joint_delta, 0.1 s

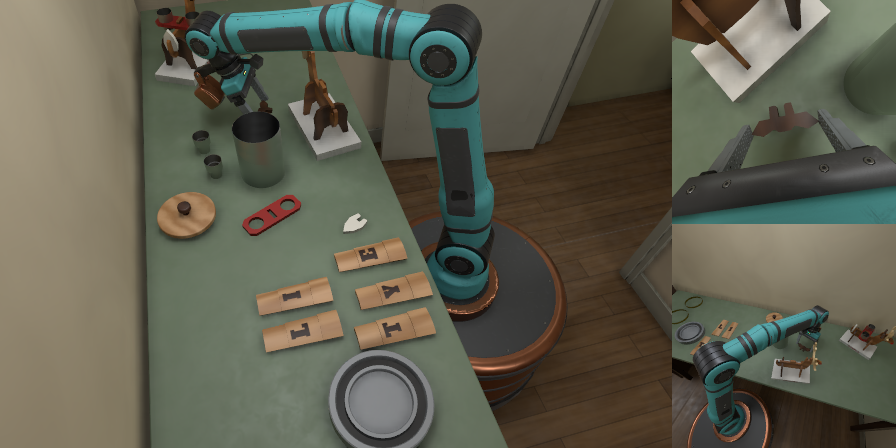R joints 38 10 94 -6 99 -14, 524 -391 66, -39 17 -91, 40 92 0, 91. Camera 628 664 894, -18 -60 -78, -96 29 0

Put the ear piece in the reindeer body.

R502498497503502503490
